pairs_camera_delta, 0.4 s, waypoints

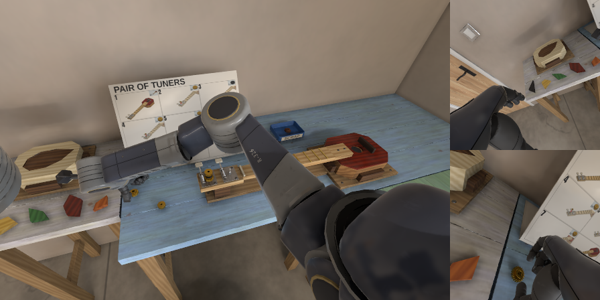R -290 125 670, 0 73 68, -3 -68 73, 24, tips 17 20 107, 17 74 108, 6 44 74, -10 40 66, -21 39 60. L -537 191 239, 0 73 68, 53 58 -62, 96, tips 15 12 123, 21 -106 124, 4 -106 125, -13 -107 122, -28 -104 102. Base. Camera 1371, 0 -73 -68

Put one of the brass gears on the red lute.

R: position x=+0 y=+18 z=+18 rotation rx=+0.1 ry=+0.3 rz=+0.2 thumb thumb_x=+0 thumb_y=+0 thumb_z=+0 middle middle_x=+0 middle_y=+0 middle_z=+0 ring ring_x=+0 ring_y=+0 ring_z=+0 little little_x=+0 little_y=+0 little_z=+0 | L: position x=+0 y=+0 z=+0 | base forward=+0 left=+0 turn_left=+0.0
